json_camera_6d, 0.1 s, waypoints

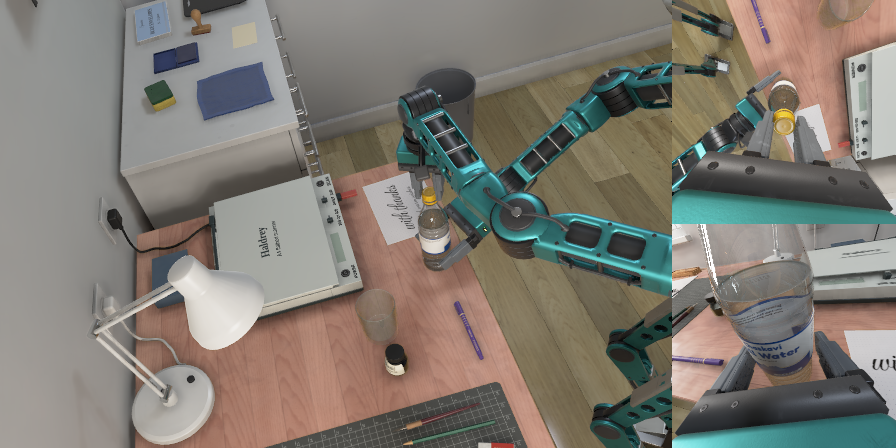R 211 55 1455, -74 67 8, -46 -59 66, 82. L 184 -65 1331, 18 67 72, -94 -9 33, 30. Camera 1919, -19 -67 -72
{"right": {"position": [0.211, 0.055, 1.455], "rotation": [-0.494, -0.451, -0.743, -0.460, -0.590, 0.664], "gripper": 0.082}, "left": {"position": [0.184, -0.065, 1.331], "rotation": [-0.286, 0.737, -0.612, -0.940, -0.093, 0.327], "gripper": 0.030}}

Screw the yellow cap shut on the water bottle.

{"right": {"position": [0.211, 0.055, 1.456], "rotation": [-0.500, -0.455, -0.737, -0.453, -0.588, 0.670], "gripper": 0.082}, "left": {"position": [0.184, -0.064, 1.332], "rotation": [-0.288, 0.737, -0.612, -0.940, -0.094, 0.329], "gripper": 0.000}}
